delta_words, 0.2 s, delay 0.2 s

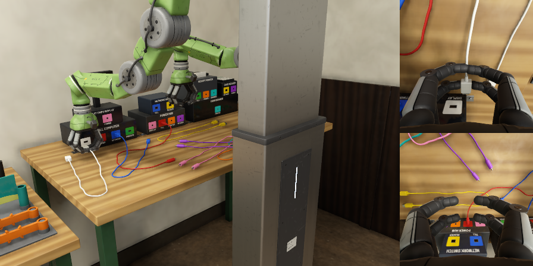R -79 331 1396, 0 100 0, -75 0 -66, 25, tips 18 -20 131, 18 20 131, -18 20 131, -18 -20 131. L -422 449 1189, 0 100 0, -76 0 -65, 0, tips 16 5 128, 18 -3 129, -18 -15 130, -18 15 130. Base. Camera 477, -1 31 95, 100 2 0

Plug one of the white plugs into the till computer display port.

R right 0 open 1t500500500i500500500m500500500r500499500 L right 9 up 11 away 4 tipaway 0t503475478i500535461m500539462r500461462 B500500500
